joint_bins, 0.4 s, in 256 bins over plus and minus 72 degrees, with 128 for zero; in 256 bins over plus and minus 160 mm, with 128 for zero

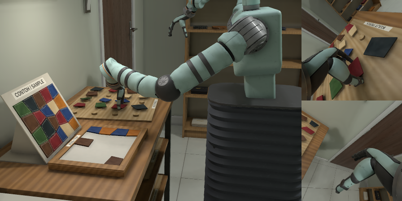R joints 32 142 -25 140 102 -51 90, 361 -377 274, 0 0 -100, 91 -42 0, 81, tips 13 -10 103, 18 89 104, 3 90 105. L joints 55 24 -34 69 100 -89 -26, 547 60 25, 0 0 -100, -8 100 0, 34, tips 13 -6 104, 12 -69 105, 6 -36 62. Torso joints 250. Base. Camera 146 1393 486, 19 -93 -30, -98 -20 0

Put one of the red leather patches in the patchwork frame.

128 128 128 128 128 128 128 255 128 128 128 128 128 128 128 128 128 128 128 128 128 128 128 128 49 128 122 128 129 134 128 128 128 126 128 128 128 128
